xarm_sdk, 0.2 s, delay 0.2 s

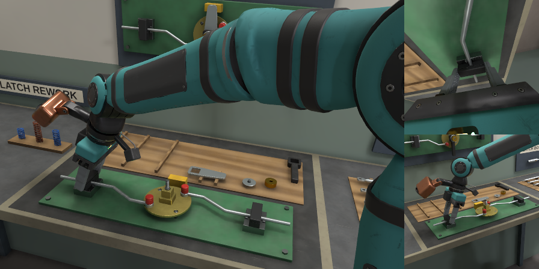R 393 566 40, 1 36 -93, -100 2 0, 57. Camera -164 187 480, 87 18 -45, 23 -97 5
arm.set_servo_cartesian([393.0, 566.1, 40.0, 179.9, 21.2, -91.2])
arm.set_gripper_position(439)

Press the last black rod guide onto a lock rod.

arm.set_servo_cartesian([392.8, 565.6, 28.2, 179.9, 21.0, -91.2])
arm.set_gripper_position(362)
